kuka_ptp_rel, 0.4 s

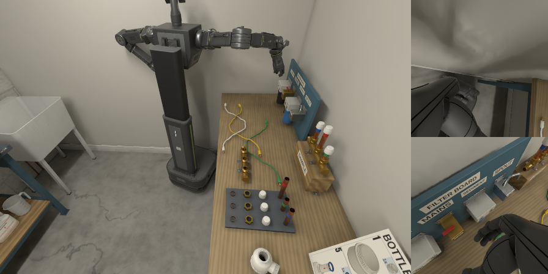R joints 69 131 -85 111 87 -59 132, 226 -635 1196, 66 11 -75, -57 -58 -59, 43, tips 13 11 105, 20 65 106, 5 67 105, -8 34 55, -18 33 50. L joints -59 88 -18 139 165 10 -4, 163 166 1021, -7 -96 -28, -46 -22 86, 81, tips 13 10 103, 18 -89 104, 3 -90 105, -11 -90 102, -24 -88 86. Torso joints 929. Base. Camera -1077 -768 1723, 66 36 -66, 44 -90 -5

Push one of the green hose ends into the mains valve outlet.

R: PTP_REL {A1 -0.82, A2 0.80, A3 -11.78, A4 1.76, A5 -14.60, A6 12.04, A7 -10.75}
R: GRIP(29.6)
R: SET_thumb({thumb_x 0.3, thumb_y 12.0, thumb_z -1.9})
R: SET_index({index_x -0.5, index_y -7.4, index_z -0.7})
R: SET_middle({middle_x 0.0, middle_y -6.8, middle_z -1.3})
L: PTP_REL {A1 0.21, A2 0.04, A3 -0.26, A4 0.01, A5 -0.38, A6 0.02, A7 0.36}
